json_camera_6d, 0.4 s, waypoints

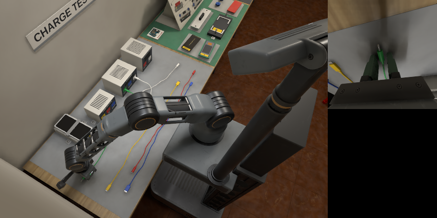R -338 281 1029, -4 52 85, -86 -45 24, 23. Base. Camera 1050, 4 -52 -85
{"arm": {"position": [-0.338, 0.281, 1.029], "rotation": [-0.509, 0.721, -0.470, -0.859, -0.454, 0.235], "gripper": 0.023}, "base": [0.000, 0.000, 0.000]}

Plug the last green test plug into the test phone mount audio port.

{"arm": {"position": [-0.338, 0.283, 1.031], "rotation": [-0.510, 0.721, -0.470, -0.859, -0.454, 0.235], "gripper": 0.000}, "base": [0.000, 0.000, 0.000]}
